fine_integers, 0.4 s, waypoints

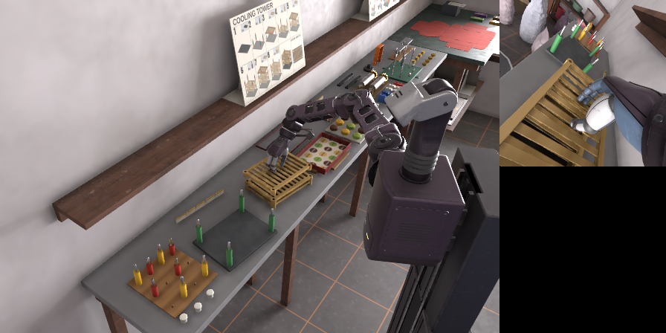R 372 -506 104, 1 1 -100, 63 77 1, 35, tips 11 16 104, 19 63 105, 5 65 105, -8 36 48, -18 35 44. Base. Camera 308 771 1090, 10 -78 -61, -99 -14 1
37247,-50635,10421,10544,29545,132,3531,1098,1610,10433,1942,6276,10534,529,6527,10537,-828,3564,4827,-1834,3492,4393,0,0,0

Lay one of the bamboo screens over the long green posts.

41236,-43013,14421,10556,29542,161,2042,1526,4308,9537,1846,5084,10228,444,5175,10086,-840,3540,4909,-1809,3498,4388,-6,2,0
